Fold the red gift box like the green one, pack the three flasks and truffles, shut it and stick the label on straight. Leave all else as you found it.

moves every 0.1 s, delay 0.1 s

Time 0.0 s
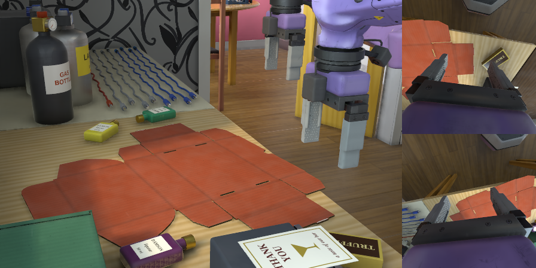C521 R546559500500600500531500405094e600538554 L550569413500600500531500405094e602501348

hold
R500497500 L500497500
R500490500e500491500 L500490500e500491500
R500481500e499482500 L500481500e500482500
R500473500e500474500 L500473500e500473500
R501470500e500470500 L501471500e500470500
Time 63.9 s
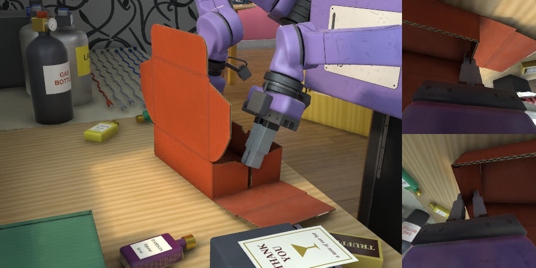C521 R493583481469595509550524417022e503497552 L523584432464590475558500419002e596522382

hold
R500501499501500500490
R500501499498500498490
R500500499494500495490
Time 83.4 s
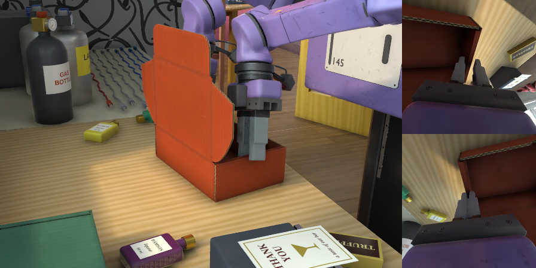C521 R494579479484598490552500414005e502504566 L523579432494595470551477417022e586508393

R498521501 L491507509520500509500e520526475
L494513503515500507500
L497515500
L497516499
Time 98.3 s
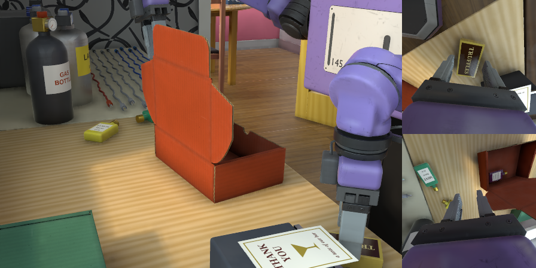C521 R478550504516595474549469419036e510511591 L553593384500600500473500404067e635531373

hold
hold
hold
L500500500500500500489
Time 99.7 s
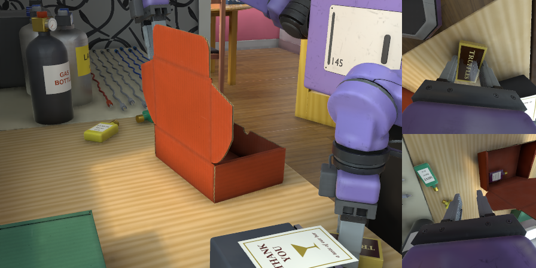C521 R478550504516595474549469419036e510511591 L552595384500600500472500404050e635531373

hold
L501497500
L500492500
L500478500
L500460500
L500456500
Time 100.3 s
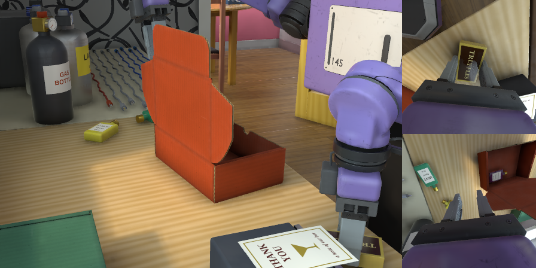C521 R478550504516595474549469419036e510511591 L553592384500600500472500404049e635530373

L500466500
hold
L500493500
hold
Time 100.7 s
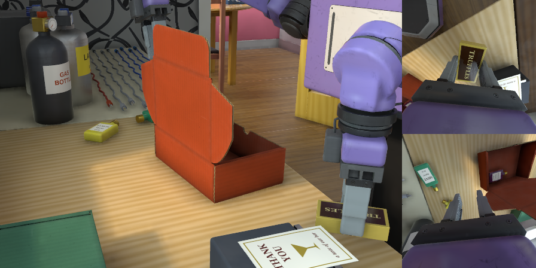C521 R478550504516595474549469419036e510511591 L553582384500600500472500404049e636527373

hold
hold
L495480506499505501500
L489463513498510501500
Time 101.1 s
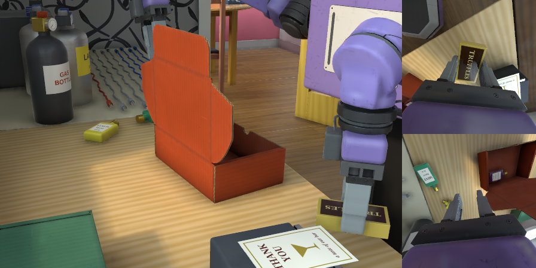C521 R478550504516595474549469419036e510511591 L553581385500600500472500404049e636527373

L476459529497517503500e474485501
L465469544496521503500e459487502
L456481555495525503500
L452488560495526503500
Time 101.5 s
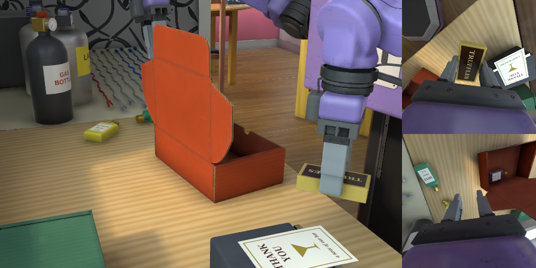C521 R478550504516595474549469419036e510511591 L544571395497600497454496411049e625523373

L452493563496525504500e440490512
L454496565496524504500e440493516
L456498567496523504500e440495520
L457499568496522504500e439497525
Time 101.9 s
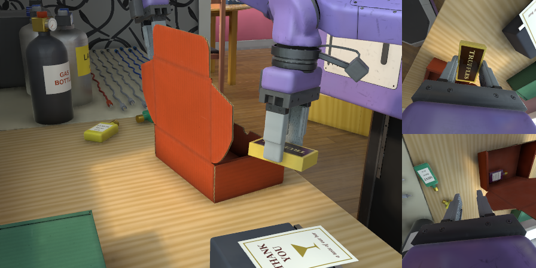C521 R478550504516595474549470419036e510511591 L527569417492599493430489429049e607520378

L457500569496522504500e440499529
L458503567497521503500e442501533
L462516557498517503500e450509531
L468533544499512502500e460518526
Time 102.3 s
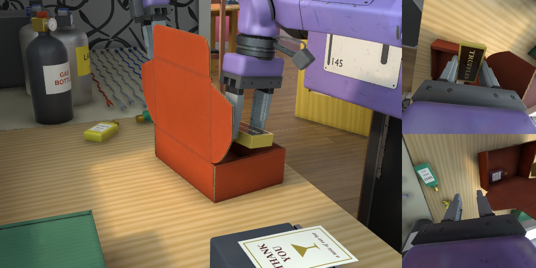C521 R477550504516595474549469419036e510511591 L516570434488599491419485444050e589519387

L475552526e471531518
L482564510e482537510
L488558501500501501500e490534505
L493544497e496527501
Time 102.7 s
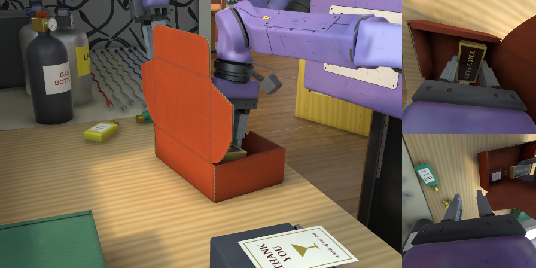C521 R477550504516595474549469419036e510511591 L509586441487599492416484449050e581529392

L496526497e499516501
L499515498
hold
hold
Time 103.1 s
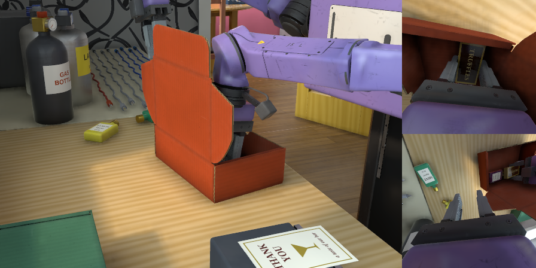C521 R478550504516595474549469419036e510511591 L508591440485599492416483449050e581532392

hold
L502499500
L506492502500500498500
L517491508498499493500
L528491515496499487500e491482510
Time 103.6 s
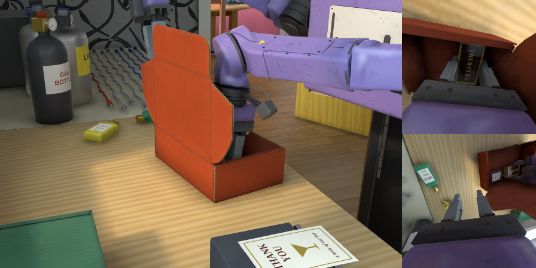C521 R477551504516595474549469419036e510511591 L511590441489599491415486449049e581530392

L534498520494499482500e485485516
L533504520494499480500e483488519
L524510514496499485500
L514513508
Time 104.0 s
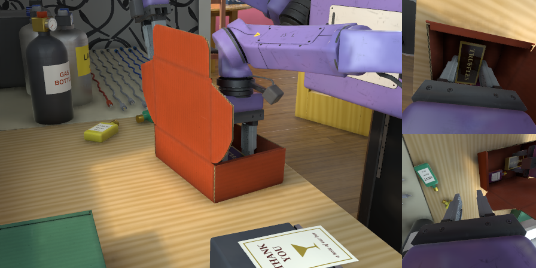C521 R477550504516595474549469419036e510511591 L519591447505599486414497448050e576526397

L507512503499500496500
L503509501
hold
L500502500
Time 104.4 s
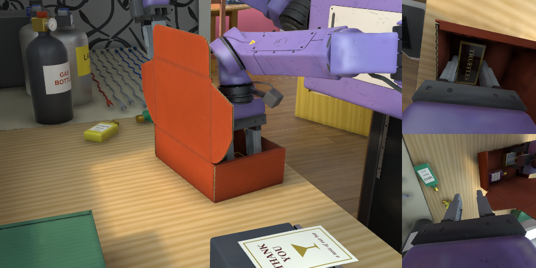C521 R478550504516595474549469419036e510511591 L521594447509598485414500448050e575527398

hold
hold
L500501500500500500507
hold
hold
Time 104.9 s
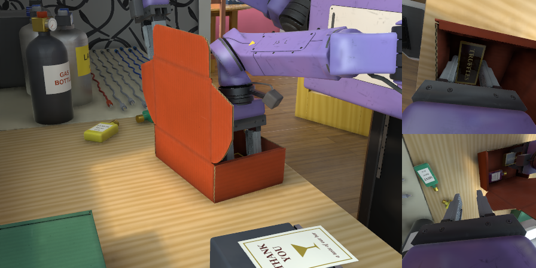C521 R478550504516595474549469419036e510511591 L521594447509598485414500448057e575527398

hold
L500493501
L499481502
L492475500501500504500
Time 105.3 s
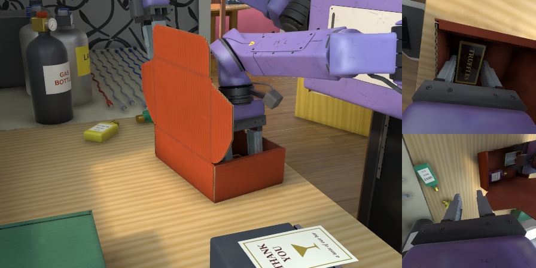C521 R478550504516595474549469419036e510511591 L521593447509598485414500448057e575526398

L482478493502500511500e508498491
L472488485504501517500
L465498478505501521500
R500500499 L467508478504501519460
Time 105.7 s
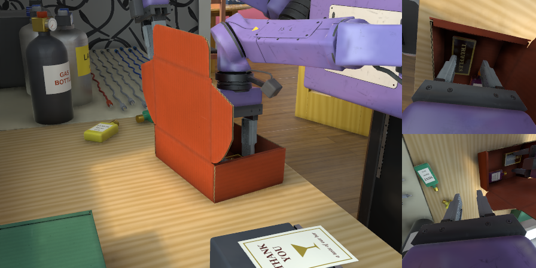C521 R478550504516595474549469419036e510511591 L514587444495599488415490449057e578527394

L474518484503501514460
L482522493501501507460e502522498
L487519502500501503476e497516503
L489512509500500501500
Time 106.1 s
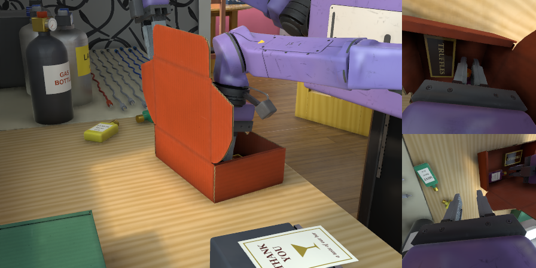C521 R478550504516595474549469419036e510511591 L507593441484598490416481449000e580533392

L490506514
L490503516
L490501517
L491500514
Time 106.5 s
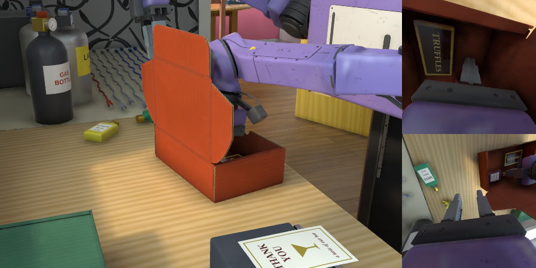C521 R477550504516595474549469419036e510511591 L503594446484598490416481449000e576534396

hold
hold
hold
hold
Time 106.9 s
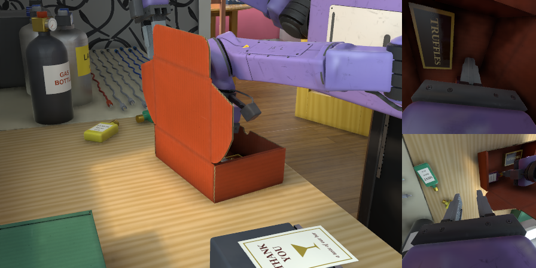C521 R478550504516595474549469419036e510511591 L502594447484598490416481449000e574533398

L512499489502500496500e511503488
L524499480505500492500
L531499481507500488500
L531499490508500487500
L528500502507500489500
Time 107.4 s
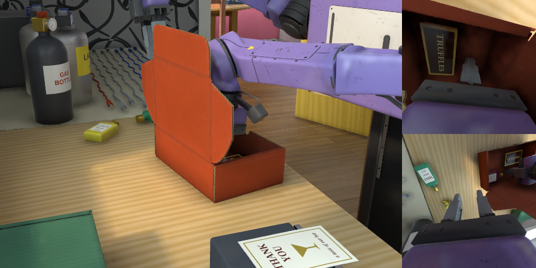C521 R478550504516595474549469419036e510511591 L509594443491599495415490448000e579533393

L524500508504500492500
L517500509e502500497
hold
hold
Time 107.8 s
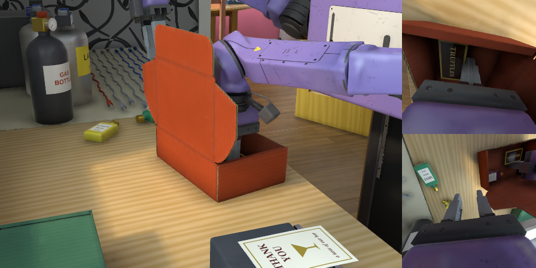C521 R477550504516595474549469419036e510511591 L516594445499600499415499448000e581533392

hold
hold
R499514517504498503500 L502477499
R497528534509497506500 L504454497501499500536e505473497
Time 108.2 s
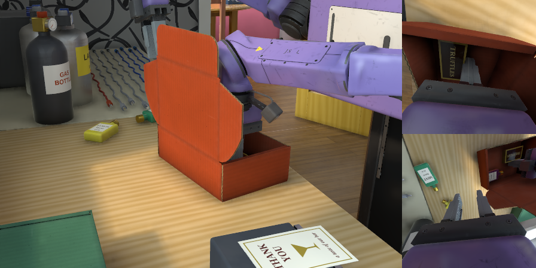C521 R477551504515595474550470419036e510511591 L516594445500600500415500448000e581533392

R496540550513495508500 L507436494501498500500e509464495
R495544556515495509529 L510433492501496500500e513465493
R495547556515494510500 L513448488502490499500e517470491
R495549552514495510500 L514464483504483499500e521477488
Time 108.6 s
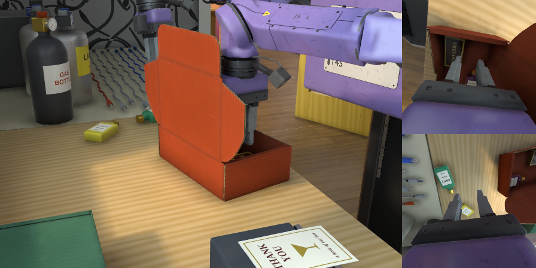C521 R476566522506599490556488418065e514518599 L519573442500600501418500443036e584522390

R495554542512495508500 L514478480505477498500e523485486
R495557531509497505500 L514484479505475498500
R496544518506498503500 L514487479506474498500
R497527509 L514488479506473498500
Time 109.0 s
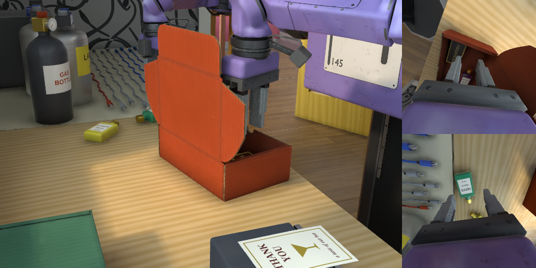C521 R474580531501600499560499420065e517526604 L523568437500600506433505426036e591518385

L514488479506473498500
L514487480506473499500e527495487
L514487480506473499500e527496488
L513487480506473499500e527497489
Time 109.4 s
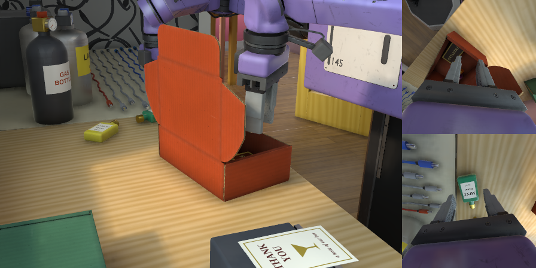C521 R474583532500600500560500420065e517526604 L527565431499599512456511411036e600516381

L513487479506473498500e528496490
L513487479506474498500e528496491
L514487479505474498500e528495492
L514487479505474498500e528497492
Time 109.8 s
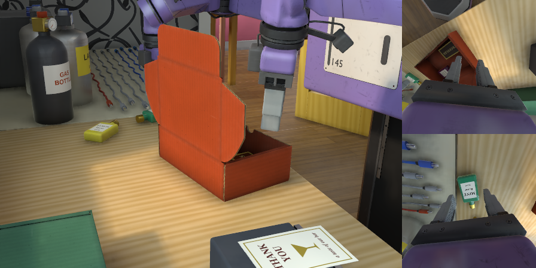C521 R474583532500600500560500420065e517526604 L531561424496598518483517403036e609514378

L513487479505473498500
L513487479506473499500
L513488479506473499500
L513488479506473499500
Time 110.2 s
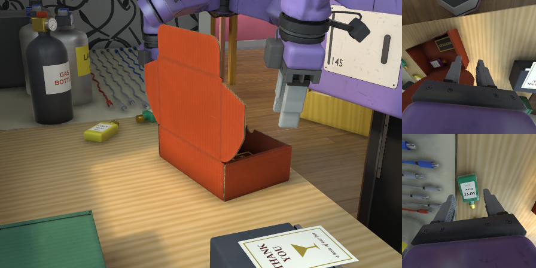C521 R474583532500600500560500420065e517526604 L536556417491597522515524404036e618514376

L513487479506474498500
L512487479506474498500
L512487479506474498500
L511488479505474499500e525505498
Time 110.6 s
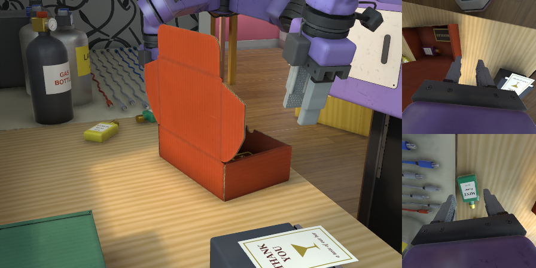C521 R474583532500600500560500420065e517526604 L540552411486596525541529414036e626513375

L509491485504481499500
hold
hold
hold
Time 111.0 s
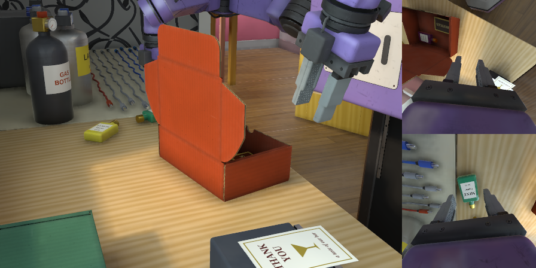C521 R474583532500600500560500420065e517526604 L541551408483595526552531420036e631515375

hold
hold
R500514500
R500527500
R500535500500501500500
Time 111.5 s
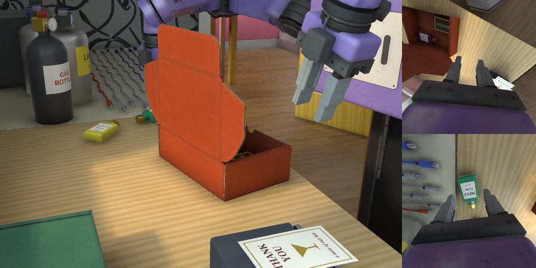C521 R474586532500600500560500420065e517527604 L541551408483595526552531421036e631515375

R500532500
R500523500
R500514500
R500507500
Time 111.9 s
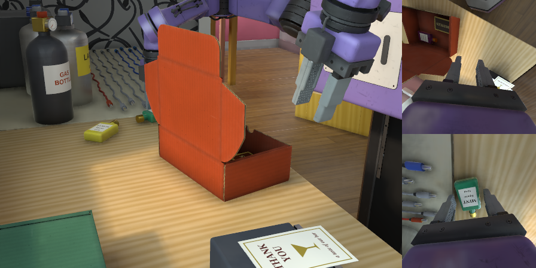C521 R474594532500600500559500419065e516527603 L541551408483595526552531421036e631515375

hold
hold
R501500500500500500489
hold
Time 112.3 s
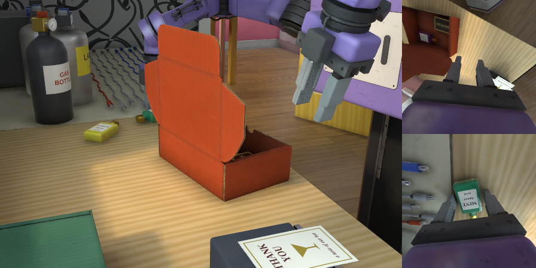C521 R474595532500600500559500419065e516528603 L541551408483595526552531421036e631515375

hold
R500500500
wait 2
R500500500500500500497
hold
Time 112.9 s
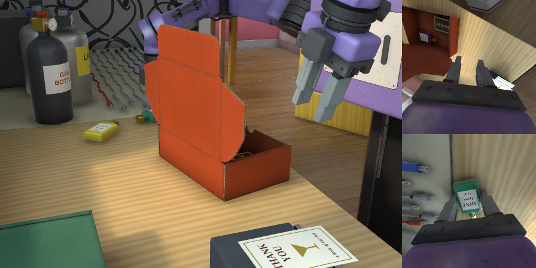C521 R474595532500600500559500419051e516528603 L541551408483595526552531421036e631515375

R500500500500500500497
hold
R500500500500500500497
hold
R500497500
R500492500
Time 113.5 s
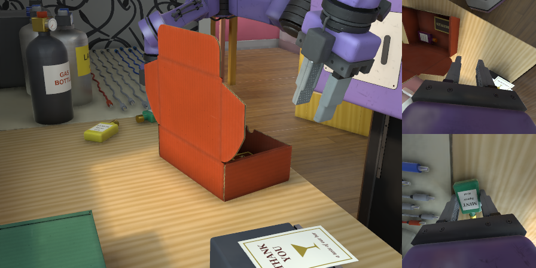C521 R474595532500600500559500419049e516528603 L541551408483595526552531421036e631515375

R500478500
R500460500
R500456500
R500466500
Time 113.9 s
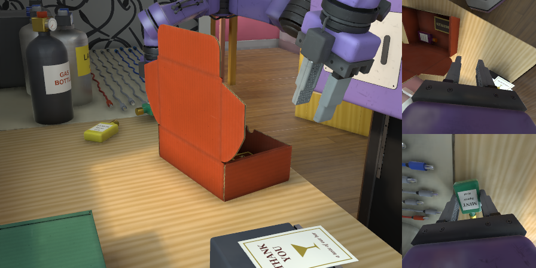C521 R474586532500600500559500419048e517527604 L541551408483595526552531421036e631515375

hold
hold
R500498500
hold
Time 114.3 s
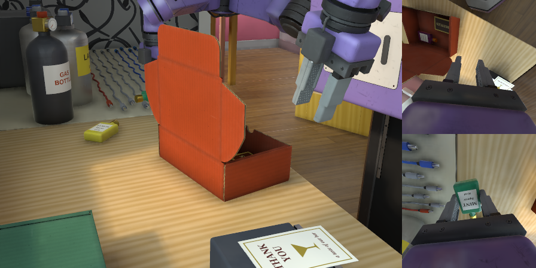C521 R474582532500600500559500419048e517526604 L541551408483595526552531421036e631515375

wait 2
R502480495500491500500
R505464490500483500500
R510461482500476500500
R515472475500474500500
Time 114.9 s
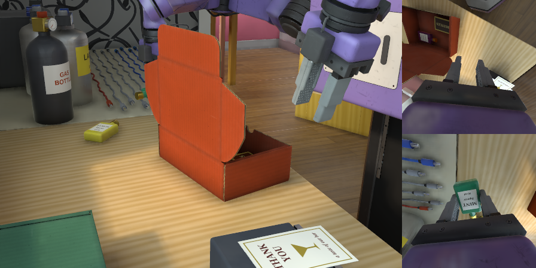C521 R474576530500600500566500425048e516523603 L541551408483595526552531421036e631515375

R518486470500473500500e488486484
R518492468500472500500e487488483
R519495467500472500500
R519496467500472499500
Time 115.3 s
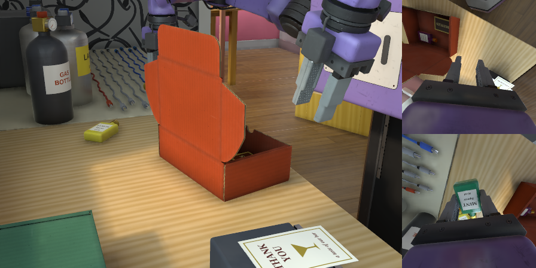C521 R480570520500600501587501450048e513519598 L541551408483595526552531421036e631515375

R519496467499472499500
R519496467499472500500
R520496466499472500500
R521497464500473500500
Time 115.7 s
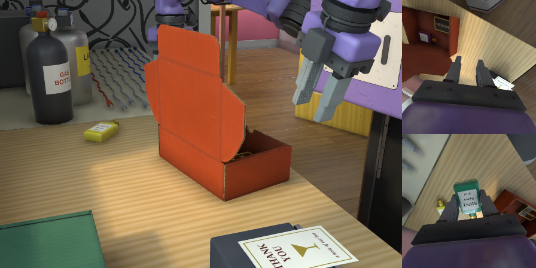C521 R485569512500600500597500475048e509515591 L541551408483595526552531421036e631515375

R522498462500473500500
R523499461500473500500
R523499460499472500500e486492467
R524500460499472500500e486494465
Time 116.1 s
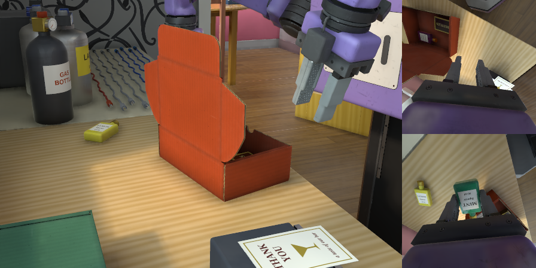C521 R492569500500600501600500503048e505510581 L541551408483595526552531421036e631515375

R524500460499472499500e487495464
R524500460500472500500e488495462
R524500459500473500500
R524502459500474500500
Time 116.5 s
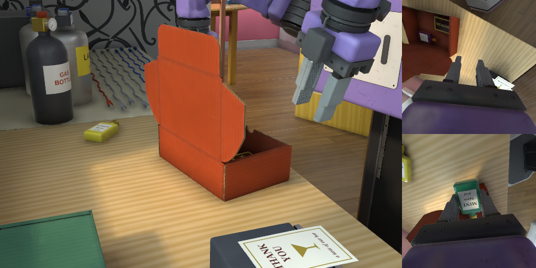C521 R499569488500600501595500533048e501508570 L541551408483595526552531421036e631515375

R523513461499478500500
R521527465499483500500
R515547477e489522474
R508560489e489530483
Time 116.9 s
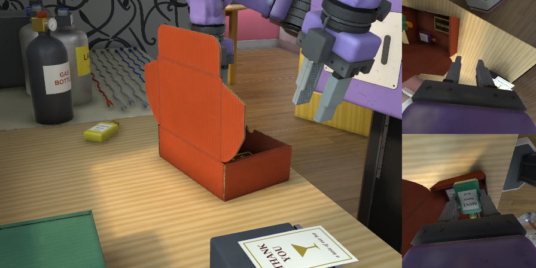C521 R506573476500600501584500554048e498509558 L541551408483595526552531421036e631515375

R502556497
R500544501
R500529501
R500520501
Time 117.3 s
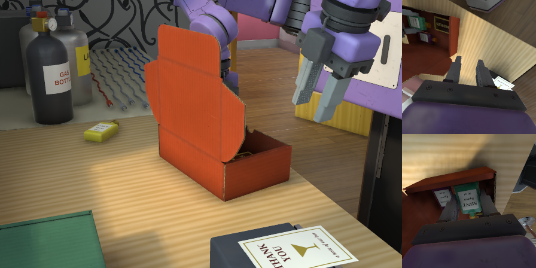C521 R507589474500600500583500556048e496517555 L541551408483595526552531421036e631515375

R500514501
R499510501
hold
hold
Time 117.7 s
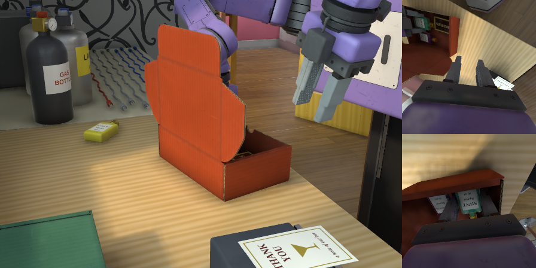C521 R507594474500600500583500556048e495519555 L541551408483595526552531421036e631515375

hold
hold
R500500500500500500506
hold
hold
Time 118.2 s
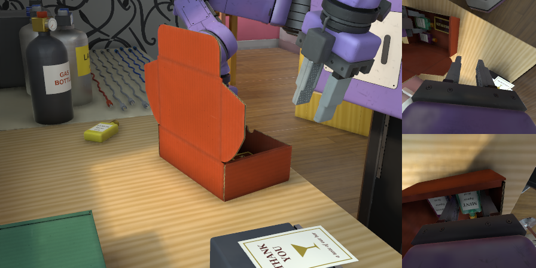C521 R507594474500600500583500555054e495519555 L541551408483595526552531421036e631515375

hold
R500493500
R500481500
R500463500e504484505
R501446500e506478508
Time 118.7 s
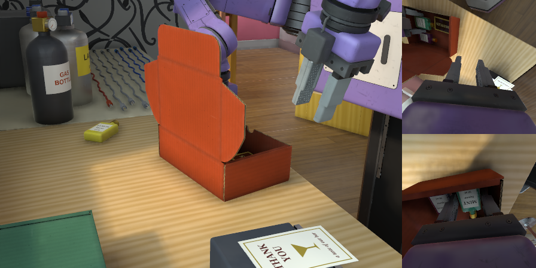C521 R507588474500600500583500555054e496517556 L541551408483595526552531421036e631515375

R495439508500500500510
R486443522
R472456535500505500500
R459472543500512499500
